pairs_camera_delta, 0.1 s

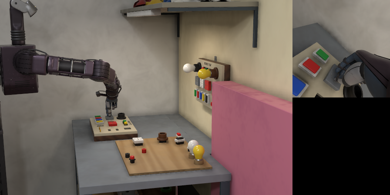R -199 90 2258, 2 98 18, -20 -18 96, 5, tips 13 31 105, 20 49 106, 5 49 106, -8 34 56, -18 33 50. Base. Camera 564, -2 -98 -18

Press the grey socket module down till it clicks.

position x=+1 y=-15 z=-6 rotation rx=+0.1 ry=+2.4 rz=+0.5 grip=+44 thumb thumb_x=+2 thumb_y=-30 thumb_z=-1 index index_x=+0 index_y=+22 index_z=+0 middle middle_x=+0 middle_y=+23 middle_z=+0 ring ring_x=+0 ring_y=+0 ring_z=-1 little little_x=+0 little_y=+0 little_z=+0 | base forward=+0 left=+0 turn_left=+0.0
